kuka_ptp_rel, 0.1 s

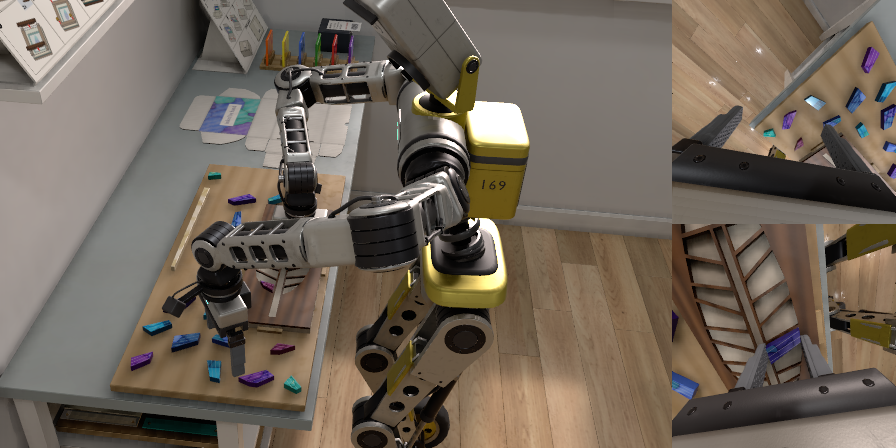R joints 78 15 -103 114 73 -80 14, 297 -2 53, -1 0 -100, -100 5 1, 46. L joints -32 119 15 109 -72 65 -123, 386 379 172, 0 1 -100, 50 -87 -1, 110. Torso joints 429. Base. Camera 180 1257 1097, 3 -80 -60, -100 -6 3

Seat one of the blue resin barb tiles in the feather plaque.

R: GRIP(42.8)
